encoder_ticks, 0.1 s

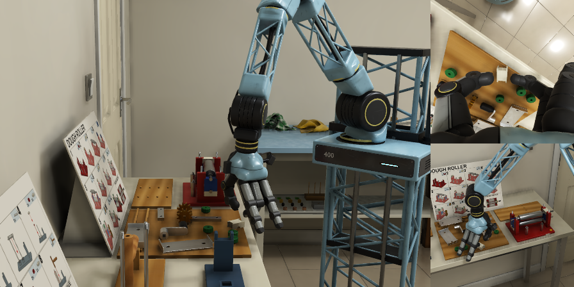R joints 28 34 27 114 -31 41 -50, 643 -83 911, -3 -8 -100, 32 94 -9, 31, tips 0 -28 157, 30 123 159, 0 26 160, -30 121 161. Torso joints 496. Base. Camera 1805 712 1404, -78 -59 -21, -61 79 2
2364,2438,2360,3343,1691,2515,1475,31,0,-28,157,30,123,159,0,26,160,-30,121,161,496,0,0,2048

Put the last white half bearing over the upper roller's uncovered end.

2363,2440,2360,3343,1689,2513,1475,31,0,-28,158,30,125,157,0,26,160,-30,124,157,496,0,0,2048
